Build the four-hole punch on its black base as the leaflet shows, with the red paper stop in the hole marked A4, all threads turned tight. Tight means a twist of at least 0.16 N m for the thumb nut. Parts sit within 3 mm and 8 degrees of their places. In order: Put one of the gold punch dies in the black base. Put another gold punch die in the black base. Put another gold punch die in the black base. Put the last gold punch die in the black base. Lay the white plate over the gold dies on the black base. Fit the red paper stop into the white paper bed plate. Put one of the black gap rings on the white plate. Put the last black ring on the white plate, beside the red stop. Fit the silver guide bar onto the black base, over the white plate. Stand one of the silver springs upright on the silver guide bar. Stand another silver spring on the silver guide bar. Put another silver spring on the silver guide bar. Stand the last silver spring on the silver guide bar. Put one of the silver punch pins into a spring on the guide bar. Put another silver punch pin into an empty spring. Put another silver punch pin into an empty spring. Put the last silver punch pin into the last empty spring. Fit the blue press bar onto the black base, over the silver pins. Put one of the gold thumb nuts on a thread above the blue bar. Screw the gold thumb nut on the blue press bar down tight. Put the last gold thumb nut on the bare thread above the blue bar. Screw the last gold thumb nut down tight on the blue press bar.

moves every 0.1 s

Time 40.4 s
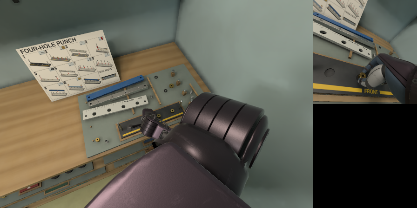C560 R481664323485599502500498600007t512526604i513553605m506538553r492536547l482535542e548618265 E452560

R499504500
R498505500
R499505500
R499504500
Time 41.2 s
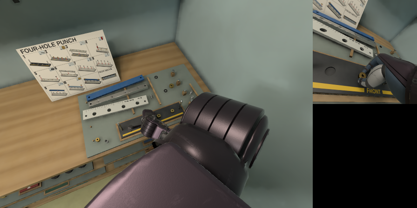C560 R481667323485599502500498600007t513526604i513552605m506538553r492536547l482535542e547619265 E452560

hold
Rt500507498i501493498
R500499500t499500500i500500501
Rt500498500i500502500
R499497498t500496500i500504500
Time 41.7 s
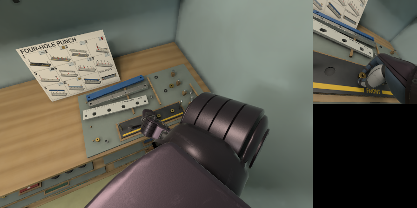C560 R481666323485599502500498600009t512524605i513554606m506538553r492536547l482535542e547619265 E452560

R494493492500498500500t500490500i500510499m500500502r500499501l500500501e501499500
R488490483500496500500t500489500i500511500m500499505r500498505l500499502e500499496
R480491470500491500500t500493500i500507500r500499504l500498505e499500492
R473494458500485500500m499500505r500498504l500499503e498500488
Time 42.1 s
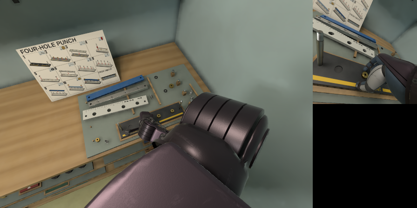C560 R477664317485599501494498600024t512514605i513564606m506537557r492534550l482534545e547619264 E452560

R468496451500482501500m499500505r500499504e497500488
R466497451499481501500r500499504l500500501
R462498456499481501500r500501503
R456497464499481500500r500500501l500500501
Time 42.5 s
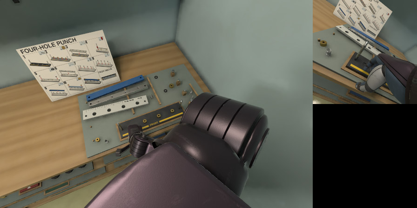C560 R465662299484599497470498595024t512514605i513565606m505537562r492534554l482533547e544619260 E452560

R448497480499481500500m500500501r500500501l501500501
R443498495499481500500l501500503
R440498508499481501500e456510537
R441498513499481501500
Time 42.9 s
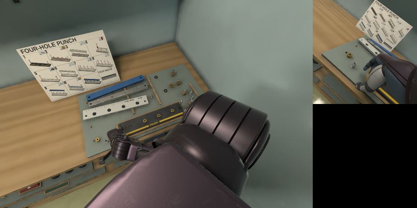C560 R447662294486599493450499587024t512514605i513565606m505537562r492533555l482533549e530623267 E452560

R445499514499482500500e457501546
R450501512498484500500e461495551
R465505510499489500500e473492544
R480509507499494501500e485494527
